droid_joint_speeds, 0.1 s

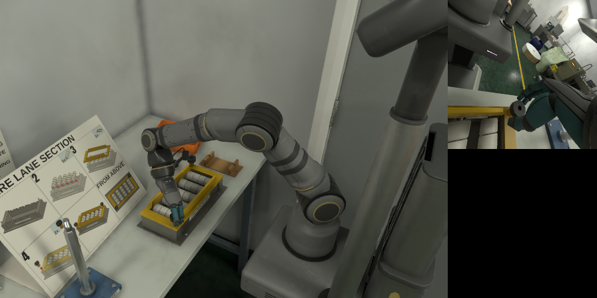R joints -36 33 -31 92 41 90 -148, 400 149 854, 1 0 -100, -78 62 -1, 35, tips 13 15 105, 19 63 106, 5 63 105. Torso joints 447. Base. Camera -45 705 1582, 39 -72 -58, -87 -49 3

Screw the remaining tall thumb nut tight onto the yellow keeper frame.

[-0.02, 0.22, 0.38, -0.45, -0.89, 0.35, -1.10, 0.56, 0.000, 0.000, 0.000, 0.000, 0.000, 0.000, 0.000, 0.000, 0.000, 0.002, 0.000, 0.000, 0.00]
